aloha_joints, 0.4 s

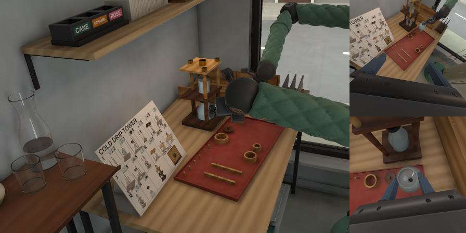R joints 89 44 -109 119 -137 78 -78, 749 -165 143, 55 -16 -82, -27 -96 0, 51. L joints 91 76 -83 95 134 -72 -63, 760 486 431, 17 -75 -64, -97 -22 0, 110. Torso joints 760. Camera 710 1385 927, 21 -85 -49, -98 -20 -9
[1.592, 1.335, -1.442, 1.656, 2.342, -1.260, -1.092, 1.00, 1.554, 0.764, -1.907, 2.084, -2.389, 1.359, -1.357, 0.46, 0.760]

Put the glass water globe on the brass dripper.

[1.589, 1.335, -1.437, 1.656, 2.341, -1.261, -1.091, 1.00, 1.650, 0.783, -1.864, 2.117, -2.274, 1.402, -1.406, 0.38, 0.760]
